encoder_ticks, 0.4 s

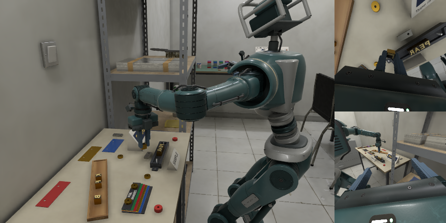R joints -7 43 42 116 -48 87 -64, 331 -311 286, 30 95 -7, 93 -28 26, 110. L joints 86 80 -93 108 -93 84 4, 397 406 88, 1 0 -100, -42 -91 0, 20. Torso joints 359. Base. Camera -199 1143 534, 52 -79 -31, -84 -55 -1
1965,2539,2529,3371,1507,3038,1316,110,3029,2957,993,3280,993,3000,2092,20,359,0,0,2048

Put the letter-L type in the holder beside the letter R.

1965,2538,2529,3371,1507,3038,1316,110,3000,2968,1000,3377,970,2987,1801,10,359,0,0,2048
